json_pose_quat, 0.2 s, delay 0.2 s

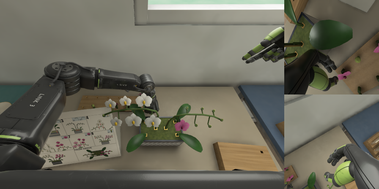R 431 -367 435, -2 55 -83, 44 -74 -50, 25, tips 15 27 124, 23 67 125, 6 67 125, -10 40 66, -21 39 60. L 439 -54 91, 52 -26 -81, 84 -1 54, 16, tips 15 -31 124, 24 -62 126, 6 -62 125, -10 -41 66, -21 -39 60. Base. Head 0 54. Camera 96 -3 683, 58 0 -81, 0 -100 0
{"right": {"position": [0.431, -0.367, 0.435], "rotation": [0.283, -0.932, -0.220, -0.058], "gripper": 0.025, "thumb": [0.015, 0.027, 0.124], "index": [0.023, 0.067, 0.125], "middle": [0.006, 0.067, 0.125], "ring": [-0.010, 0.040, 0.066], "little": [-0.021, 0.039, 0.060]}, "left": {"position": [0.439, -0.054, 0.091], "rotation": [0.288, 0.702, 0.642, 0.109], "gripper": 0.016, "thumb": [0.015, -0.031, 0.124], "index": [0.024, -0.062, 0.126], "middle": [0.006, -0.062, 0.125], "ring": [-0.010, -0.041, 0.066], "little": [-0.021, -0.039, 0.060]}, "base": [0.000, 0.000, 0.000], "head": [0.002, 0.948]}

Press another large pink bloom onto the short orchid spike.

{"right": {"middle": [0.006, 0.066, 0.125], "ring": [-0.010, 0.041, 0.066], "little": [-0.021, 0.039, 0.059]}, "left": {"position": [0.442, -0.056, 0.088], "rotation": [0.284, 0.703, 0.643, 0.106], "index": [0.023, -0.062, 0.126], "middle": [0.007, -0.061, 0.125], "little": [-0.022, -0.039, 0.059]}}
